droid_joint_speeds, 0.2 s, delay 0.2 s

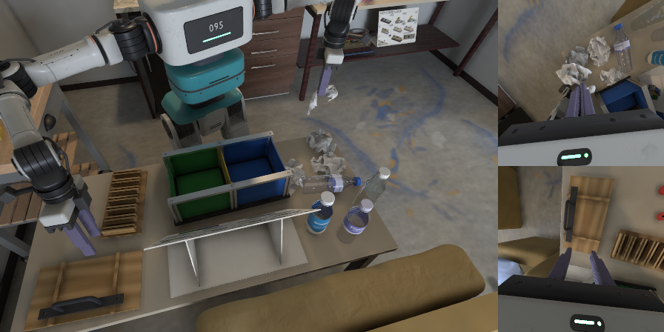R joints 97 87 -97 92 -96 78 -61, 442 -566 957, 21 -9 -97, -89 39 -23, 46. L joints 104 58 -89 116 -78 97 -72, 398 251 1038, 0 -1 -100, 76 -65 1, 2. Torso joints 385. Base. Camera 892 -409 1616, -50 36 -79, 58 82 1

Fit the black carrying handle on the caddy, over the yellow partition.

[0.18, -0.29, -0.57, -0.93, 0.37, -0.49, -0.63, 0.64, 0.04, 0.00, -0.03, 0.00, 0.02, -0.01, 0.00, 1.00, -0.002, 0.000, 0.000, 0.00]
